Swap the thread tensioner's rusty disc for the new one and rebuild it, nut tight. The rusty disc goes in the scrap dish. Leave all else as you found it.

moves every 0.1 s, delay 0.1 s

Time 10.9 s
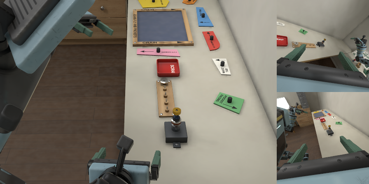C536 R493652403516535592599494485110e436689333 L466660562575520437447463424110e382709574

hold
B500501499
B499505497
B497510495
B496515492
B495519489
B494523486
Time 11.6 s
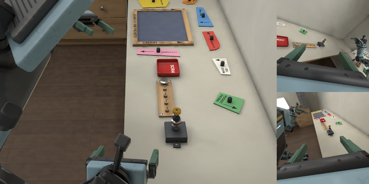C536 R491652405518535592598494483110e434689336 L467660564574520436445464425110e383709577

B493527485
B492531483
B492534481
B491535480
B491537479
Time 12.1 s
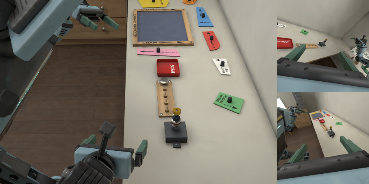C536 R486651414523535591597494477110e424689348 L471660575570520432441464428110e388709592

B491538479
B491538478
B490537479
B491536479
B491534480
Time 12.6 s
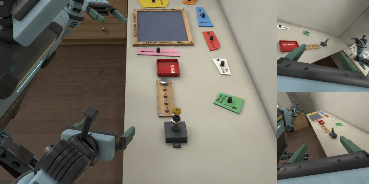C536 R479652427530535589595494470110e412689365 L477660588565521427436463433110e395709612

B492532482
B493529484
B494526485
B494522487
B495517490
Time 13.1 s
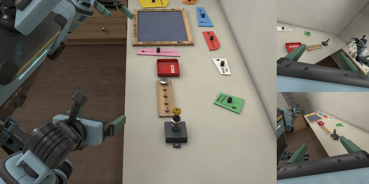C536 R474651437536535586593494464110e404689381 L483660598560520422431463437110e403709628

B496513493
B498508496
hold
hold
hold
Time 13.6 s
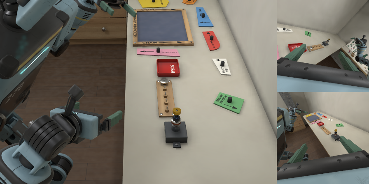C536 R473651441538535585592494461110e401689386 L485660602558520421430463439110e406709633

hold
hold
hold
Le510506495
Le520512490
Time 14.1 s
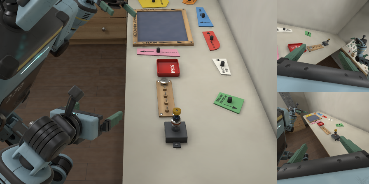C536 R473652441538535586592494461110e401689386 L485660602558520421430463439110e406709633

Le525514487
Le525512487
Le525511487
Le526510487
Le527508486
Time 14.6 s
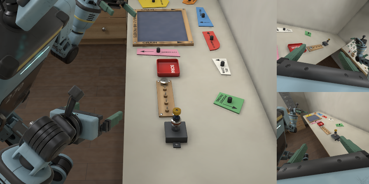C536 R473652441538535586592494461110e401689386 L485660602558520421430463439110e418716627

L501500498501500500460e525505488
L504502489504503500460e518501495
L508503478508505500464e512496503
L513505466512508501500
L515506458514510501500
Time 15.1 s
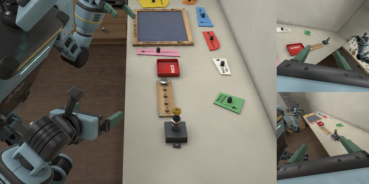C536 R473652441538535586592494461110e401689386 L487661597555525420427467440073e429717623

L517506454516512500500
L518506452517512500500
L518506451517512500500
L517506453516512500500e535461520
L515506458514511500500
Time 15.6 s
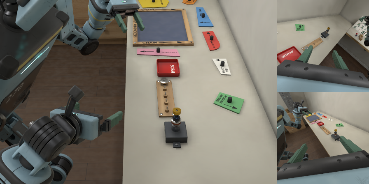C536 R473652441538535586592494461110e401689386 L496664572538549422416483449066e441704633

L514505463512509500500
L513504467511508500500
L512503471511508500500
L511503474510507501500e533472492
L511503474509507500500e537489477
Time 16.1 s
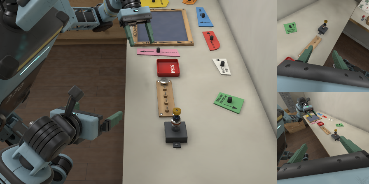C536 R473652441538535586592494461110e401689386 L503667553525568431408494461066e458681639

L513503470510508500500e542497466
L514504466512508500500e545496457
L515504463513509500500
L516504458515511500500e542483448
L518504455516512500500e538472449
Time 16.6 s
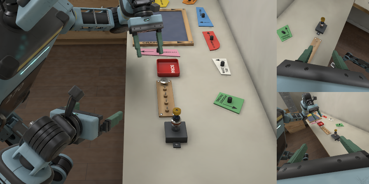C536 R473652441538535586592494461110e401689386 L510669536515581443403500474066e480677620

L519505455517512500500e533471444
L519505455517511500500e527474441
L519505454517512500500e521466443
L520505454517512500500e515457445
L520504455516512500500e509452443
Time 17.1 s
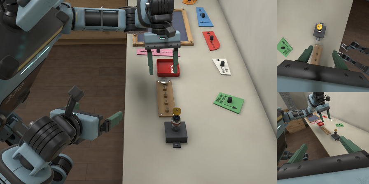C536 R473652441538535586592494461110e401689386 L520672512504595470400503497066e497661590

L519505456516511501500e501454441
L519504460514510500500e496463435
L517504466512509500500
L510509479507506500500
L504513490
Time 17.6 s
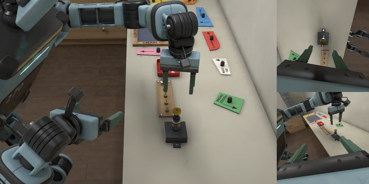C536 R473652441538535586592494461110e401689386 L530674490500600498402500517066e496641557

L502511498
hold
L499501499500500500500
L499500499
L500500500
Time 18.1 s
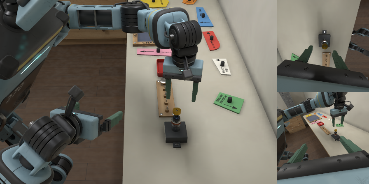C536 R473652441538535586592494461110e401689386 L531677488500600500402500519066e496642553

hold
hold
hold
L497510503500502500476
L495521506500503500500
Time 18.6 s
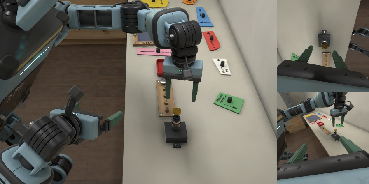C536 R473652441538535586592494461110e401689386 L531677488500600500402500519066e496642553

L496530508
L497532506500502500500
L497528503
L499520501
L500510500
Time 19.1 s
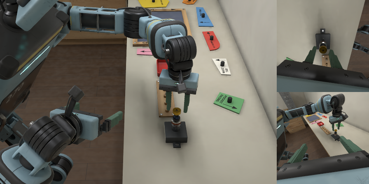C536 R473652441538535586592494461110e401689386 L529691490500600500403500523042e497650559

hold
hold
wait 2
L500500500500500500460
L500500500500500500460
L500500500500500500468
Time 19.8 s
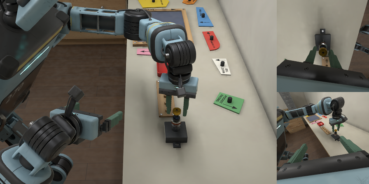C536 R473652441538535586592494461110e401689386 L529694490500600500403500523033e497651559

L500500500
hold
hold
L500500500500478500500
L500500500500457500500
L500500500500448500500
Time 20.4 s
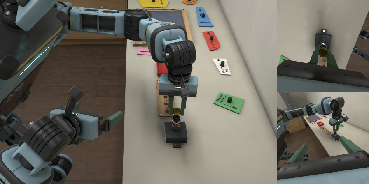C536 R473652441538535586592494461110e401689386 L529694490500600500400500502024e497651559

L500500500500448500500
L500500500500448500500
L500500500500447500500
L500500500500447500500
L500500500500448500500
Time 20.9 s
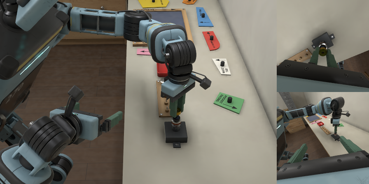C536 R473652441538535586592494461110e401689386 L529694490500600500441500419024e497652559

L500500500500448500500
L500500500500448500500
L500499500501447500500
L500499500501447500500
L500499500500448500500
